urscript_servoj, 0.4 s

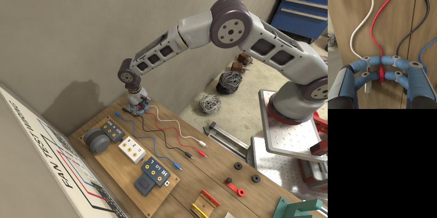R joints -9 56 69 2 57 -55, 972 118 -4, -4 2 -100, 46 89 0, 0, tips 18 -8 131, 18 5 130, -18 12 129, -18 -14 129. Torso joints 395. Base. Camera 711 554 655, 18 -57 -80, -97 -24 -5
servoj([-0.1600, 0.9734, 1.2081, 0.0334, 0.9977, -0.9515])
rq_move(255)
set_thumb([0.018, -0.008, 0.131])
set_index([0.018, 0.005, 0.130])
set_middle([-0.018, 0.012, 0.129])
set_ring([-0.018, -0.014, 0.129])
set_torso([0.395])
set_base([0.000, 0.000, 0.0000])

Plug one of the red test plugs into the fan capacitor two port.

servoj([-0.1591, 0.9635, 1.2068, 0.0361, 1.0128, -0.9542])
set_thumb([0.018, -0.001, 0.126])
set_index([0.018, -0.006, 0.123])
set_middle([-0.018, 0.002, 0.125])
set_ring([-0.018, -0.004, 0.125])
set_base([0.000, 0.000, -0.0005])
